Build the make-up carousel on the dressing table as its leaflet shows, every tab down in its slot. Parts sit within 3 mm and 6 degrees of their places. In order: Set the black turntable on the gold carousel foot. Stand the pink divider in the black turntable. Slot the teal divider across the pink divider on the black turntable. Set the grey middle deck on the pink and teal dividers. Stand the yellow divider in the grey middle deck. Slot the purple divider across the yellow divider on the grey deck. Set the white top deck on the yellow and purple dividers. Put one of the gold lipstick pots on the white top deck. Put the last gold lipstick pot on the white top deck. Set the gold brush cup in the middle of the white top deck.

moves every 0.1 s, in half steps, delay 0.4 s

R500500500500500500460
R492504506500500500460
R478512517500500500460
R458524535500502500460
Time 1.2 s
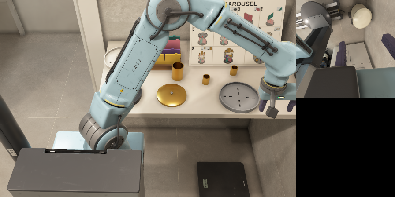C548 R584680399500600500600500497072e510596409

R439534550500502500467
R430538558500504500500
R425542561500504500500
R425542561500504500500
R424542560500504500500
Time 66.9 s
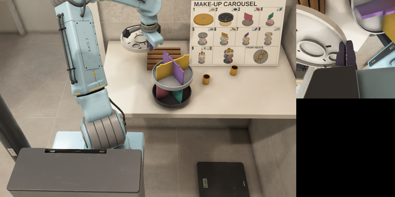C548 R499696494501600499547499412002e444606446

R514512488
R505508497
R500502500501500502500
hold
hold
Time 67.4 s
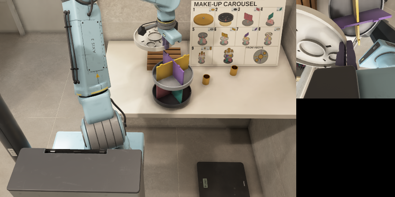C548 R513686482501600499549499413002e452599440

R515500478
R532500455503500501500
R548502435
R554504426503500501500
R553510427503500501500
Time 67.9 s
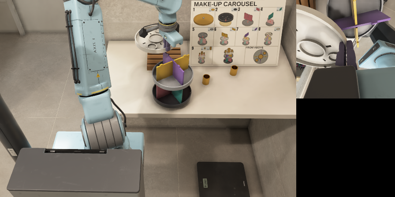C548 R513687482500600499549499413002e453599440

R545514434
R529516460
R516516480e513506508
R506514494
R502510499
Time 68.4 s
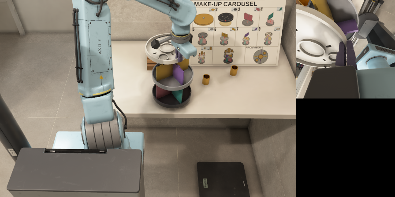C548 R526689465500600501549501413002e462595435

hold
hold
hold
R500500500
R502500499
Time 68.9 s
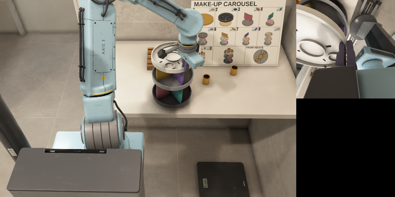C548 R530693459500600501549501413002e466596436

R501502497
R500506500
R498508501
R500506500
R500506500
R500506500
R500504500
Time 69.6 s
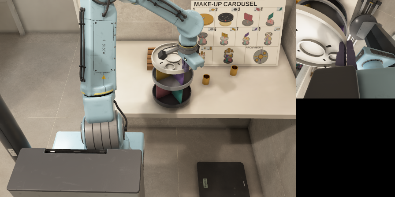C548 R530694459500600501549501413002e467597437

hold
hold
R500502500500500500538
hold
hold
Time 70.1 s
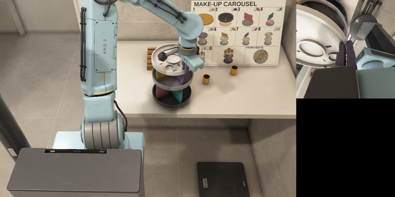C548 R530696459500600501549501413002e467597437

hold
hold
hold
R498490501
R498474501
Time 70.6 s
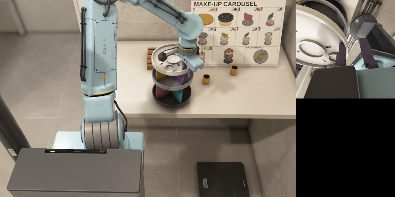C548 R530696459500600501549501413035e467597437

R505464511
R520466530500504500500
R537480552500510500500
R553494573500516500500
R561504585500520500500
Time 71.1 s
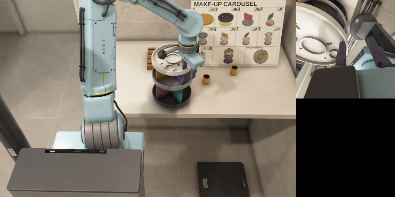C548 R530692459500600501549501413044e466596436

R564510590500522500500e541568576
R564520590500524500500
R562536586500524500500
R555554576500522500500
R546572563500522500500
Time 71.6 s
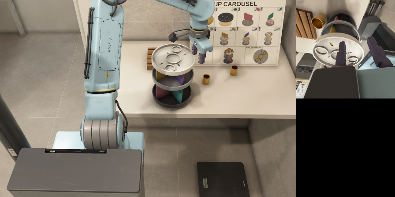C548 R544689479500600501535501406044e474608450

R536588551502522499500
R526598536502522499500e526582543
R518606524502524499500
R510608515500522500500
R504590507500516500500
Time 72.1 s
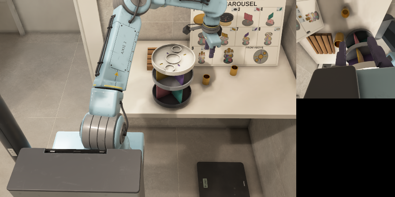C548 R557703497499600500517500401044e485625463

R501568502500510500500
R500540500
R499518498502502499500
hold
hold
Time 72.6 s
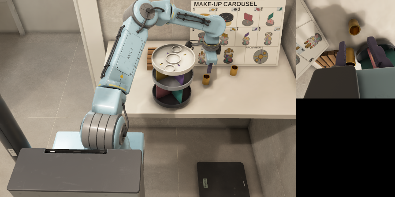C548 R560729502499600500499500400044e490645473

hold
R499516496
R502534492
R502546492497500499500e502530511
R499544496e500534512
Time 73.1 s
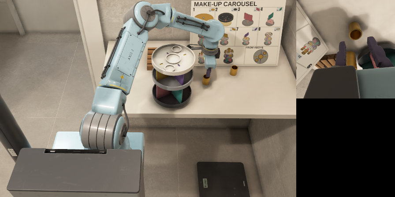C548 R560733502500600501497501400044e491648474

R499536498
R501524497
R501512497
hold
hold
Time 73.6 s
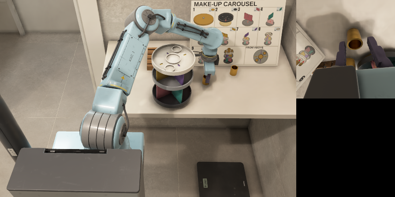C548 R560742500500600499497499400044e491653475

hold
R500500500500500500460
R500500500500500500460
R500500500500500500460
hold
hold
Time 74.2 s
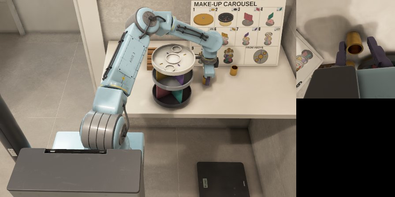C548 R560744500500600500497500400044e492655476

hold
R500490500
R500470500
R500444500
R500420500
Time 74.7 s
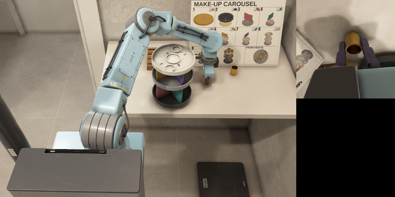C548 R560744500500600500497500400030e492655476

R499404498
R496394498e482440480
R490394499e480442480
R483396499e477442477
R476400497e471442474
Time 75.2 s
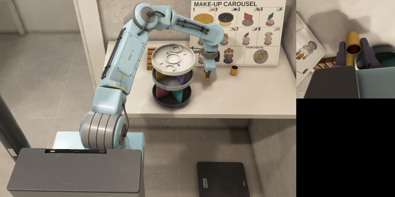C548 R560733500500600500497500400030e490648474

R467400493e465440473
R452408493
R437418491
R423430488
R413444488
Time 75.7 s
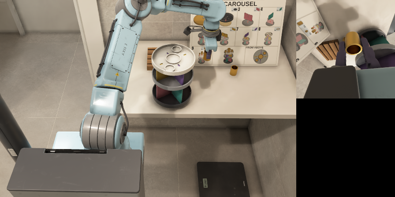C548 R556705499500600500497500400030e484632468

R413462488
R416480488e427470474
R437502491
R463522495
R484524498
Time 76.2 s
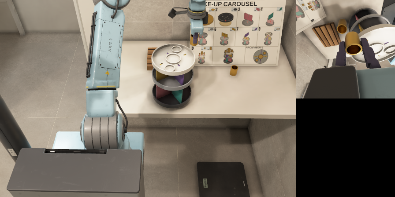C548 R539684497500600500497500400030e468616459

hold
R497502499
hold
hold
R500512500
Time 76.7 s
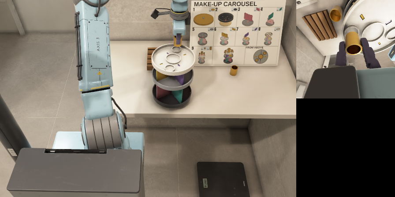C548 R525685495500600500497500400030e456612455

R499524498
R498526501
R498520501
R500516500
R500512500
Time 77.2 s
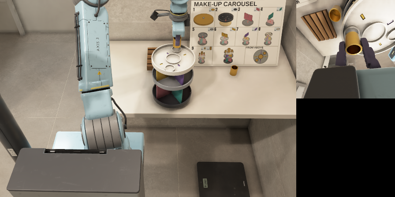C548 R524687494500600499497499400030e456612455

R500508500
hold
hold
R500502500500500500513
hold
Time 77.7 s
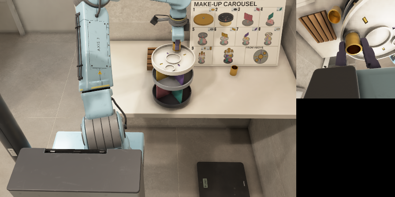C548 R524691495500600500497500400030e456614457

R500502500
hold
R500490500
R499470503
R502454503
R509448503
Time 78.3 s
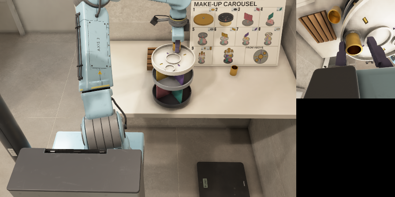C548 R524692495500600500497500400044e456614457

R527466508502496499500
R550500515501490497500e537518519
R572532522499486496500e552538535
R584552526500482493500e562548540
R589562525502480492500
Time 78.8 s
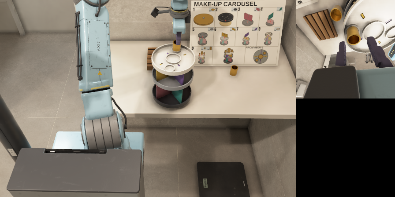C548 R525682495501600500498500400044e457611454

R587568527502480492500
R587574527502480492500
R587574527503480491500
R586572525503480491500
R587572527503480491500
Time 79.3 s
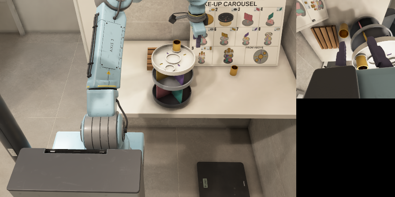C548 R546693501506600500513500401044e471620462

R587572527503478491500e572576515
R585572528503478491500
R583572527503480491500
R583570527504482492500
R573562524503484493500
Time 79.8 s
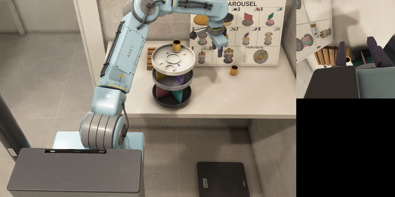C548 R569712509513599504531500405044e491637469

R554546517502490496500
R531526511503496498500
hold
hold
hold
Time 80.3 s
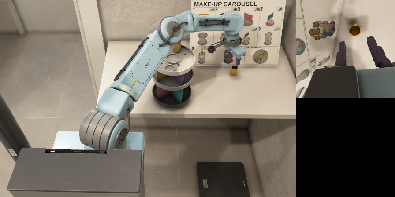C548 R590730515518598509547499412044e512659468

hold
R499518496
R499534491
R500546493
R499546496
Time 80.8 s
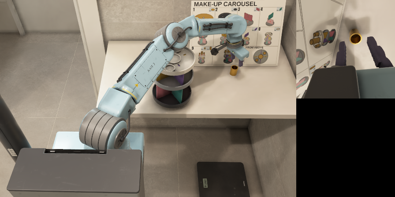C548 R592732516518598510548500412044e516664467

R501538497
R502524496
R501512497
hold
hold
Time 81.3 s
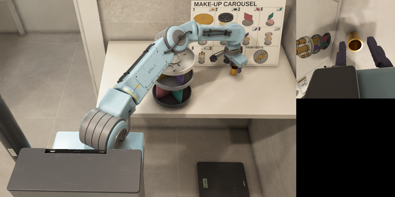C548 R592742514518598510548500412044e517668467

hold
R500498500499500498460
R500500500499500498460
R500500500500500500460
R502500499500500500463
hold
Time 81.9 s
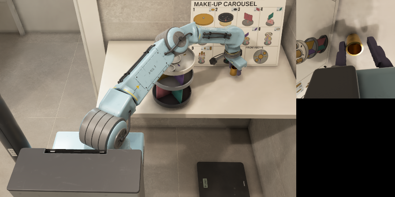C548 R592744514518598510548500412044e517669467

hold
R500498500
R500482500
R497460499
R492432496
